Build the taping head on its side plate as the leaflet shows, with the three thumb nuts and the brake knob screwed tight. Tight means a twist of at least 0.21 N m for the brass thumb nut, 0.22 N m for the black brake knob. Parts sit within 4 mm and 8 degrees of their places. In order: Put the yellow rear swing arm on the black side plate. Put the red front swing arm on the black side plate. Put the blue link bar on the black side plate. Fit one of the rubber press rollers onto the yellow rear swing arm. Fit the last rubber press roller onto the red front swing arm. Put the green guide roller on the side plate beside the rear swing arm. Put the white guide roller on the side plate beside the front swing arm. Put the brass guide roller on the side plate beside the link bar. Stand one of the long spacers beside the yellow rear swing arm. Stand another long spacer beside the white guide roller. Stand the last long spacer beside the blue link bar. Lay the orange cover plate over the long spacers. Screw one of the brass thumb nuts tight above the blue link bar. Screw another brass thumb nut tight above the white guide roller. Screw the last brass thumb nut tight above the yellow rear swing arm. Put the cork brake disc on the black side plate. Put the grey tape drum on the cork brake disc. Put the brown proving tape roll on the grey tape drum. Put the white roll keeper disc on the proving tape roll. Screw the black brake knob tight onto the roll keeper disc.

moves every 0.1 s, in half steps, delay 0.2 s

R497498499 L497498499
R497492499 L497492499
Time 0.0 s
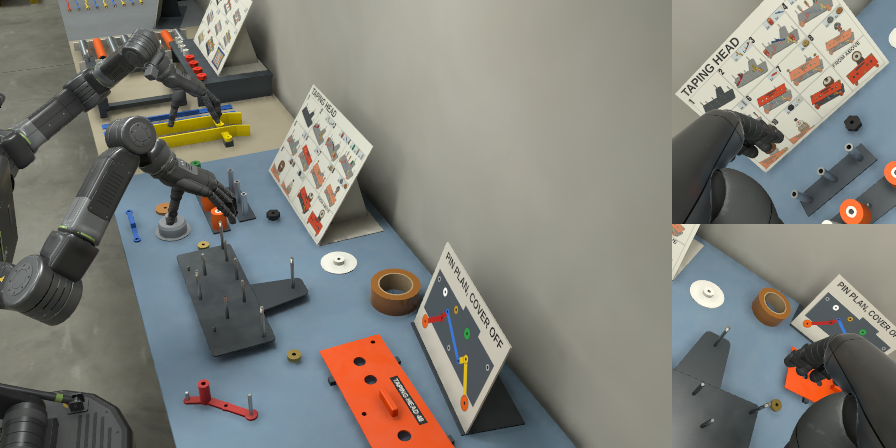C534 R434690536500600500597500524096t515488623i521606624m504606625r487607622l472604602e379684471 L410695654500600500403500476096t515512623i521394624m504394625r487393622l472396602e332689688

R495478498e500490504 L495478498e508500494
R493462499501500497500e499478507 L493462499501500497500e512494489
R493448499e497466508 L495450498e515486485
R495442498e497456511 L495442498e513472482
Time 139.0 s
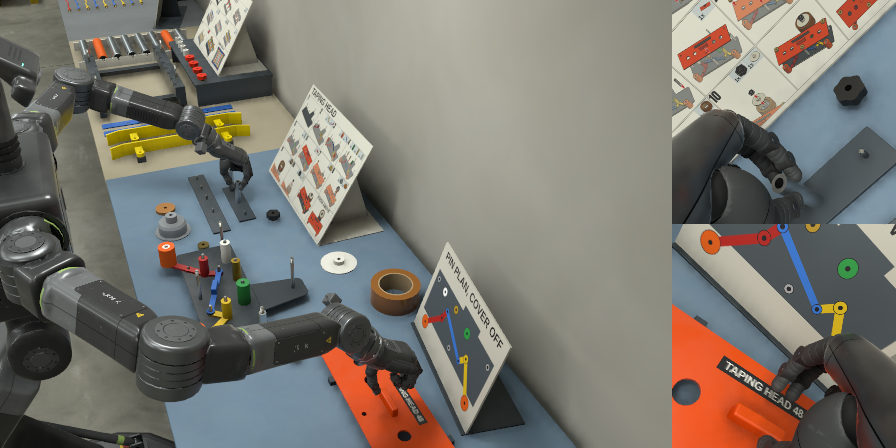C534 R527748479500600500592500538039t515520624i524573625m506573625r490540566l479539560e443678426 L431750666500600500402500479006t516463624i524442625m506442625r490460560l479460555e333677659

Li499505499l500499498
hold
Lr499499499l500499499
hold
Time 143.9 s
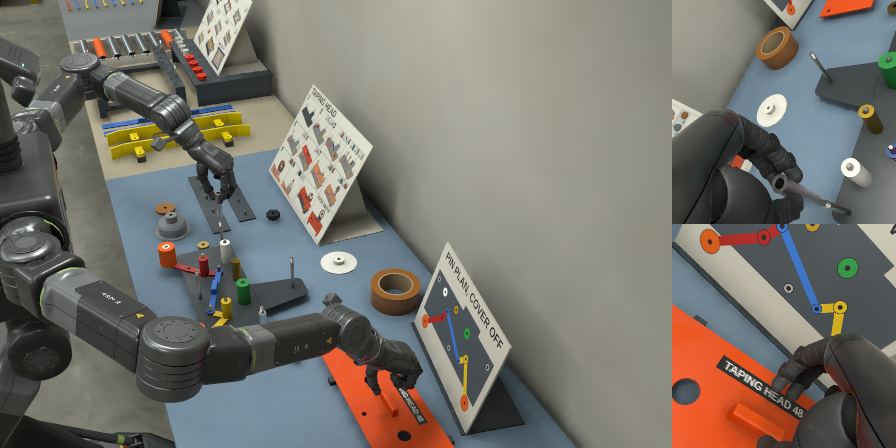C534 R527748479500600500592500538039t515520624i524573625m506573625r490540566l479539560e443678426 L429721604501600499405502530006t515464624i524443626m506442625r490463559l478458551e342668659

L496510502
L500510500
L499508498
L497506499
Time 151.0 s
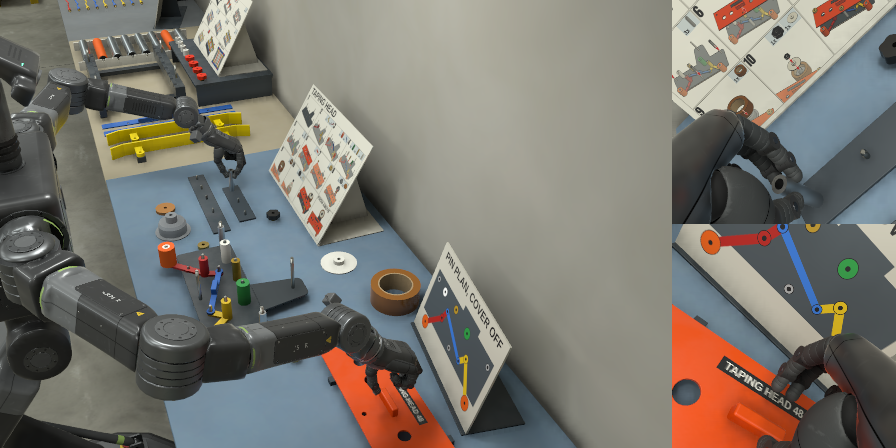C534 R527748479500600500592500538039t515520624i524573625m506573625r490540566l479539560e443677427 L425750683500600500403500478006t516464623i524443625m506442625r490460561l479460556e330678659

Lt500487495i498507497r500499497l500499498
hold
hold
Lr499502501l500500499
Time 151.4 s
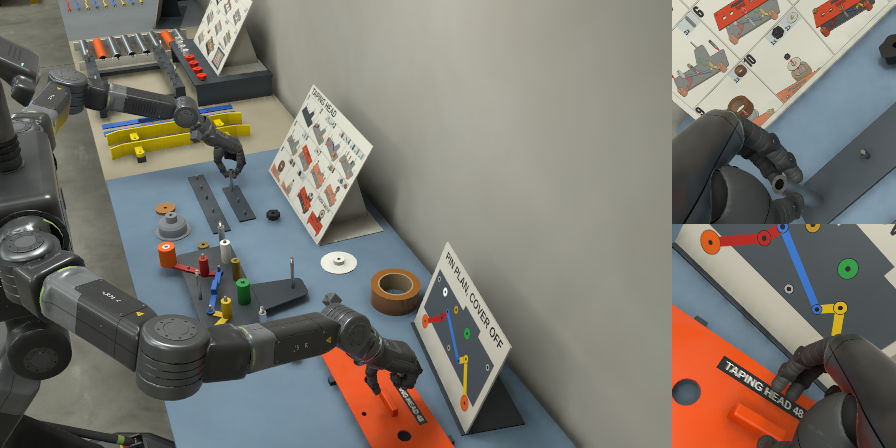C534 R527748479500600500592500538039t515520624i524573625m506574625r490540566l479539560e443677427 L425750683500600500403500478006t516464624i524443625m506443625r490459558l479460553e329678659

hold
Lt500487496
Lr500502501
hold
Lt500486495r500502501
hold
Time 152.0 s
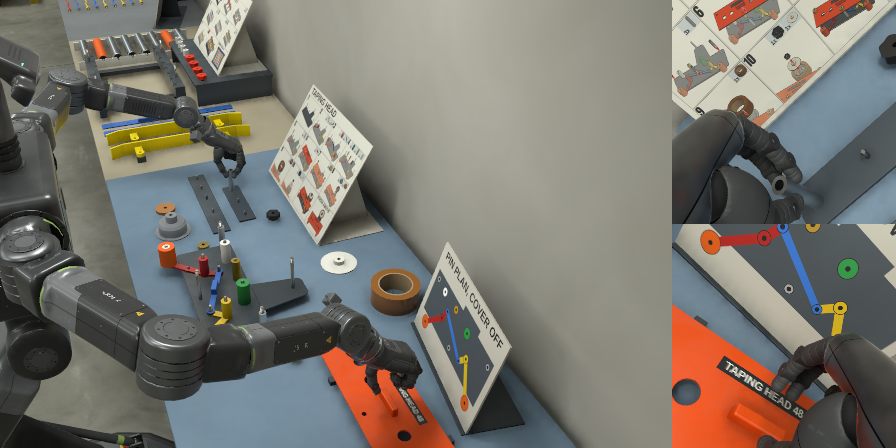C534 R527748479500600500592500538039t515520624i524573625m506573625r490540566l479539560e443677427 L425750683500600500403500478006t516464624i524444625m506443625r490461558l478460552e329678659

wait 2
L499478498
L499458498
L497432499
L496414497500504500500e485476501
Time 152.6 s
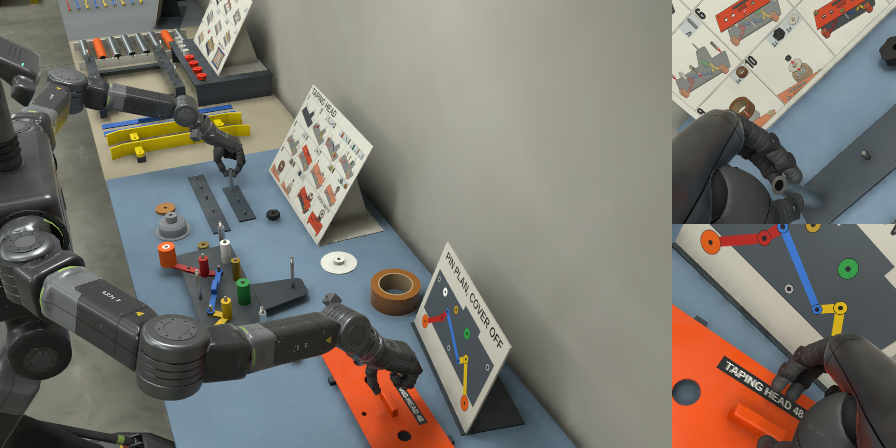C534 R527748479500600500592500538039t515520624i524573625m506573625r490540566l479539560e443677427 L425748683500600500403500478006t515464624i524444625m506443625r490463559l478460552e329677659

L499392489500516500500
L498382474500532500500
L498396436500546500500
L497424395500556500500
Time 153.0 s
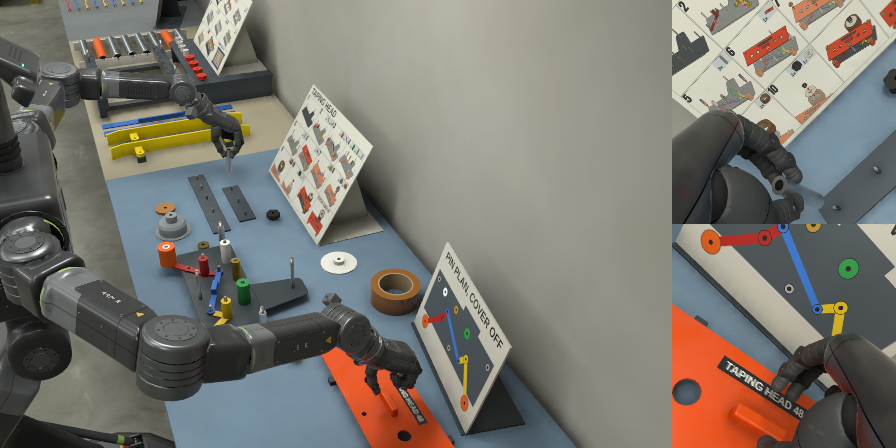C534 R527748479500600500592500538039t515520624i524573625m506573625r490540566l479539560e443678427 L425733682500600500402500482006t515464624i524444625m506443625r490463559l478460552e326673659

L498460366500560500500
L497484355498562501500
L497498348498562501500e515494499
L497500348498560501500e528490501
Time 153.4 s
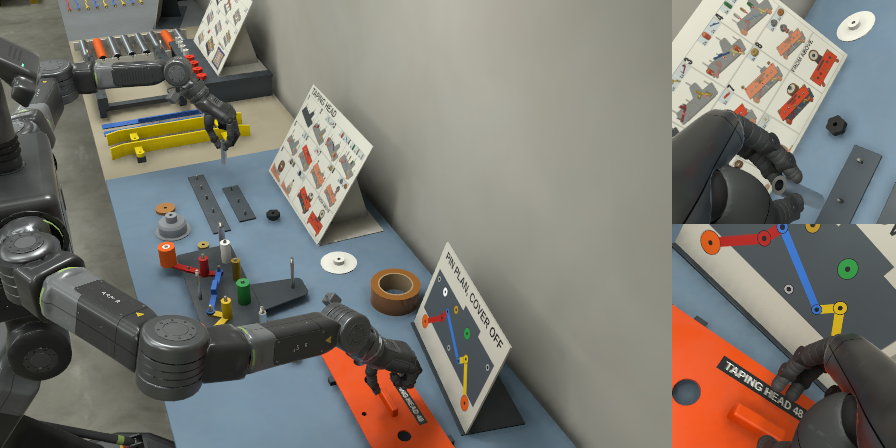C534 R527748479500600500592500538039t515520624i524573625m506573625r490540566l479539560e443678427 L425717661501600501402500522006t515464624i524444625m506443625r490463559l478460552e324672659

L497500348498560501500e535490502
L497502351498560501500e548494502
L497500351498560501500e561492500
L497500346498560501500e575492497
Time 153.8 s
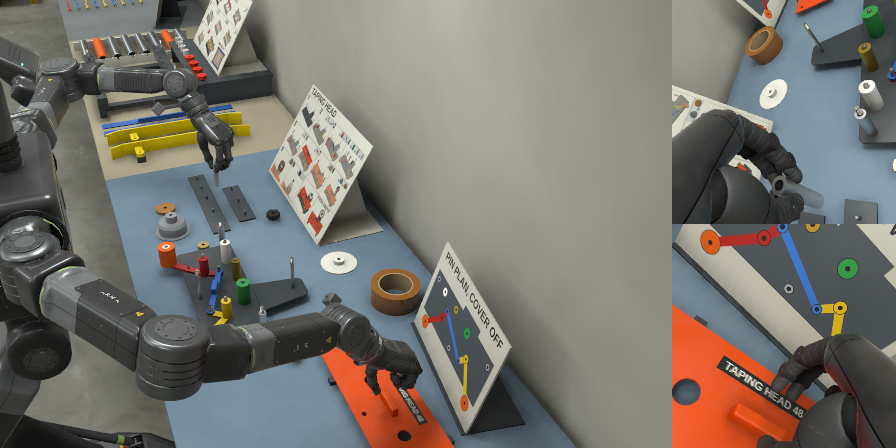C534 R527748479500600500592500538039t515520624i524573625m506573625r490540566l479539560e443677427 L424717631500600501419500559006t515464624i524444625m506443625r490463559l478460552e329670659

L496500349498560501500e584488492
L497498351497560499500
L497498355499558498500
L496498358500556500500
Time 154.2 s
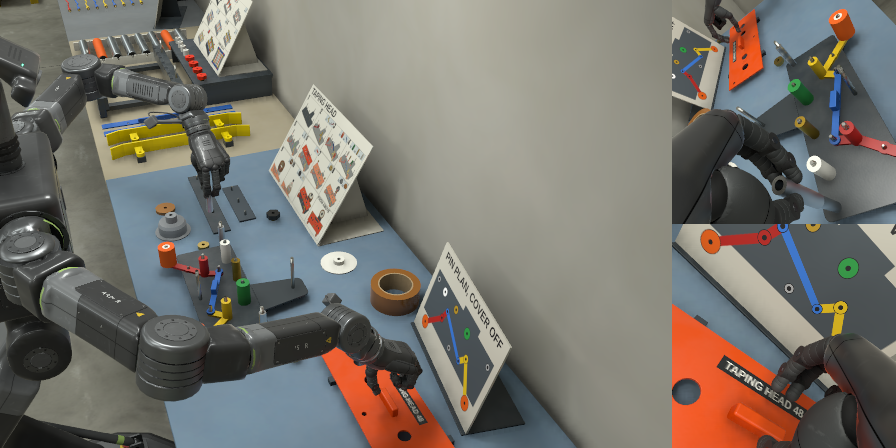C534 R527748479500600500592500538039t515520624i524573625m506574625r490540566l479539560e443678427 L424718602500600500450499587006t515464624i524444625m506443625r490463559l478460552e343668659

L495500369498552501500e610496461
L495498383497548499500e602494454
L496498401497540499500e587496455
L496500414500532500500e574500457
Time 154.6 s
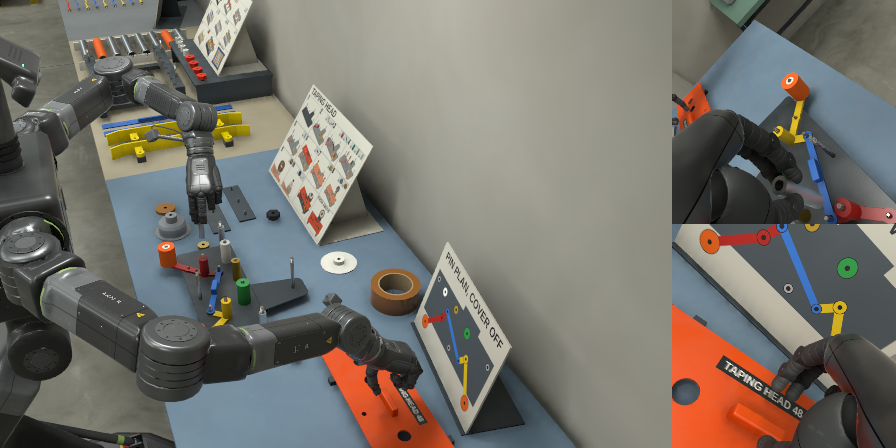C534 R527748479500600500592500538039t515520624i524573625m506573625r490540566l479539560e443678427 L424718574500600500486500599006t515464624i524444625m506443625r490463559l478460552e365667653

L495502435500518500500e555502462
L496506450e537498476
L498510470497500499500
L496514484
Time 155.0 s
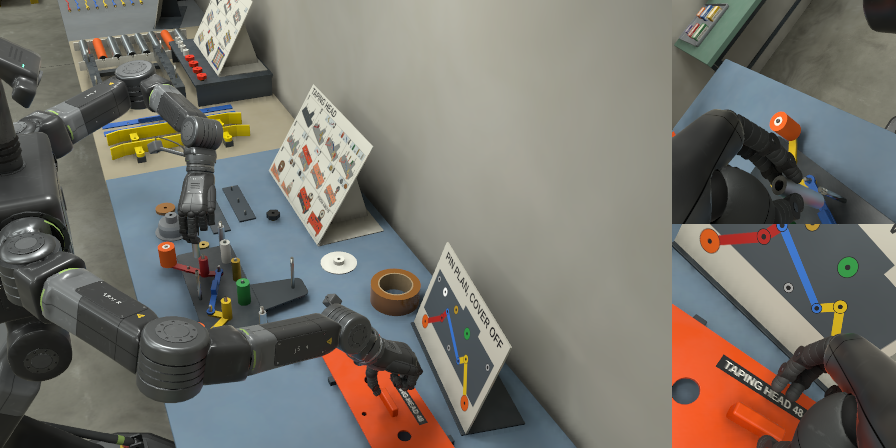C534 R527748479500600500592500538039t515520624i524573625m506573625r490540566l479539560e443678426 L423718559500600501505499600006t515464624i524444625m506443625r490463559l478460552e380666644

hold
hold
hold
hold
